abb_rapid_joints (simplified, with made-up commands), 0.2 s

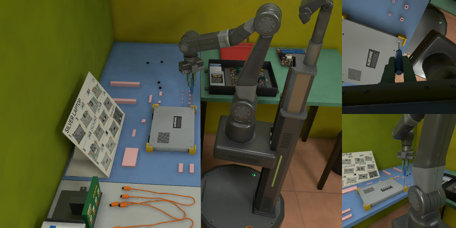R joints 4 2 107 7 77 -131, 324 -55 171, -9 12 -99, -81 -59 0, 13. Torso joints 373. Base. Camera 96 1314 1151, 18 -74 -65, -97 -24 0
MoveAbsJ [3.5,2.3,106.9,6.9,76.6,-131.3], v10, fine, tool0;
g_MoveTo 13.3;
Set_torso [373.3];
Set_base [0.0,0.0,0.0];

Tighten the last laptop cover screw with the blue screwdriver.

MoveAbsJ [3.2,1.7,107.5,6.3,75.6,-128.9], v20, fine, tool0;
g_MoveTo 4.5;
Set_base [-0.1,0.1,0.0];
